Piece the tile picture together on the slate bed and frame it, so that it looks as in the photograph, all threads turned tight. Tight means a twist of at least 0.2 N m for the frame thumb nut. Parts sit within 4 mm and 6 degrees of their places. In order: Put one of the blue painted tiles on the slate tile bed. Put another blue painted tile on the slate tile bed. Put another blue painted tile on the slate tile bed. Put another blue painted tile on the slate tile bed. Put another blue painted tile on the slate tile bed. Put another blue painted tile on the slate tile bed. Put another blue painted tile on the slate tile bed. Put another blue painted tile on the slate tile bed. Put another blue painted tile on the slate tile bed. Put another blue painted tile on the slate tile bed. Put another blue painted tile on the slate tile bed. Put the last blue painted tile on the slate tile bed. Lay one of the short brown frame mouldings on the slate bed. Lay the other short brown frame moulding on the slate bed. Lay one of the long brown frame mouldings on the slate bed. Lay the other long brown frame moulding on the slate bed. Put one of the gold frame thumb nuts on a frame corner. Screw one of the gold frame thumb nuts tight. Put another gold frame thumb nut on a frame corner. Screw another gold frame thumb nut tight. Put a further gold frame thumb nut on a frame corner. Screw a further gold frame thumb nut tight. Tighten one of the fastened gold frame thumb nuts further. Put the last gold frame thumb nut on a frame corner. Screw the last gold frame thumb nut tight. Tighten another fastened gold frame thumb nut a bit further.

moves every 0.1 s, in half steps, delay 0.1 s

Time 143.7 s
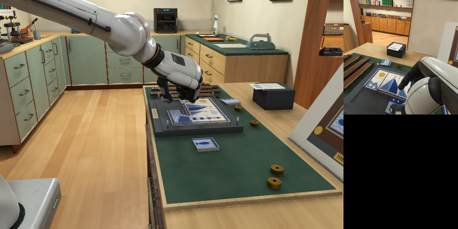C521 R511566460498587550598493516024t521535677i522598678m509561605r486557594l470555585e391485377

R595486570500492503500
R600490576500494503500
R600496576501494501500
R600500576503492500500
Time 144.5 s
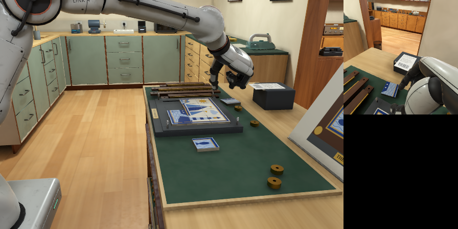C521 R552565490486587547596500528024t521534677i522598678m509561605r486557594l470555585e438499401

R542518532504500499500
R521506516
hold
hold
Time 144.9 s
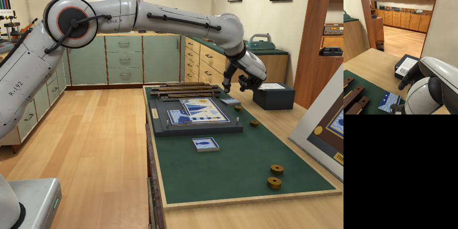C521 R562570498484587547595501530024t521534677i522598678m509561605r486557594l470555585e450508407

R497496497501500499500
R499498499
hold
hold
hold
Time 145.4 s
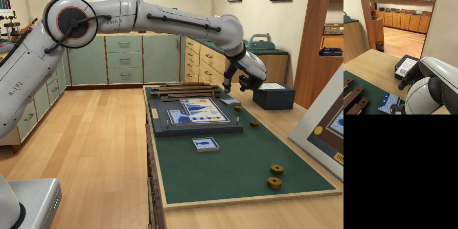C521 R562570498485587548595500530024t521534677i522598678m509561605r486557594l470555585e449508406

R499496499
R499494499
hold
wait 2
R491514508
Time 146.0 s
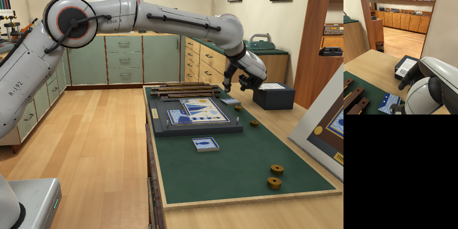C521 R562569498485587548595500530024t521534677i522598678m509561605r486557594l470555585e449508406

R485530517500498500500
R485540522
R488534520
R491526514
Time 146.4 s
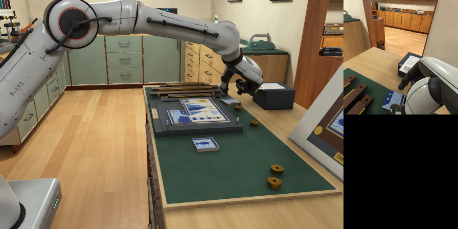C521 R560576502484587547595500531024t521534677i522598678m509561605r486557594l470555585e449509409

R496514507
hold
R497500500
hold
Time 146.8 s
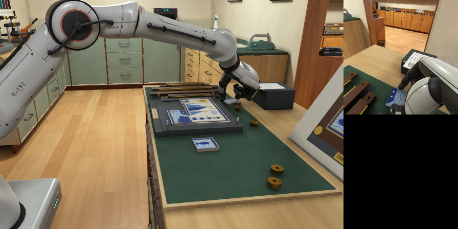C521 R559579504484587548595500531024t521534677i522598678m509561605r486557594l470555585e450510409

Rt500505500i500495500
hold
Rt500505500i500495500
Rt500504500i500499500
Rt500504500
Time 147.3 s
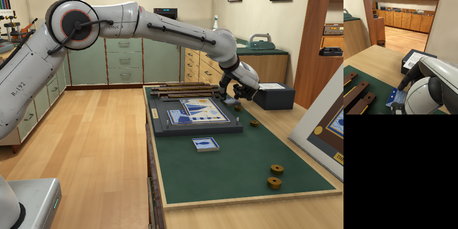C521 R559579504484587548595500531017t522539677i522595678m509561605r486557594l470555585e450510409

Rt500505499i500492498m500501499r500500499l500500499
Rm500500497r500500497l500500497
Rm500500496r500500496l501500496
Rt500503499i500497499m500500495r500500496l501501496
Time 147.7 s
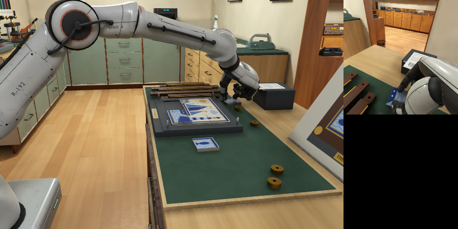C521 R559579504484587547595500531010t522544676i522588677m509562603r486557592l469556583e450510409

Ri500498500r500501496
R500494497m500500497l500501498
R500488497
R497476497t500502500i500498500m500500499
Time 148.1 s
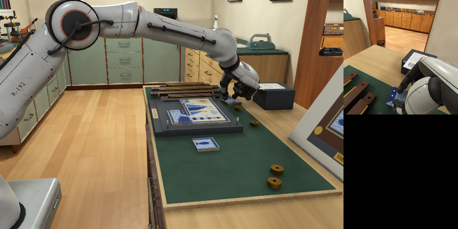C521 R559579504484587547595500531006t522546675i522585677m509562598r486558587l470557579e450510409

R497460497t500504500i500497500m500500499r500501499l500500499
R499458499t499497501i499505501m500500503r500500503l500500502
R499476499
R499494499500498500500i499505501
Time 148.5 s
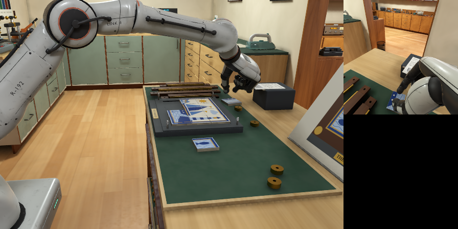C521 R559572504485587548595500531006t522547676i522587677m509562599r486558589l469557580e449509409

Rm500500503r500500503l500500502
Ri500501500m499500503r500500503l500500502
Rm499500503r500500503l500500502
R499492499m499500503r500499502
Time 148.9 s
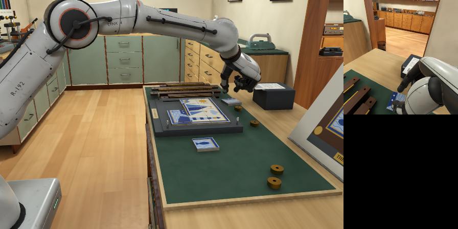C521 R559572504484587547595500532011t521544676i522590678m509562603r486558592l469557582e449509409

R499486499l501499501
R497470497i501500500l501499501
R497456497t500497500i500502500l501499501
R505464485t500491500i500507500m499500500
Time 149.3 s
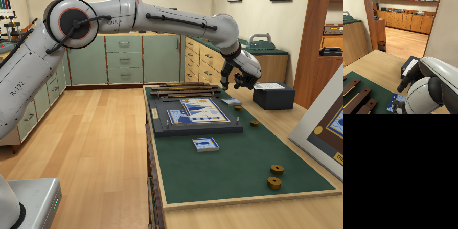C521 R559568504484587547595500532011t521544676i523590678m508561605r486557594l470556584e449509409

R512492469i500507500
R513514468m499500500
R508524479
R502520490i500501500
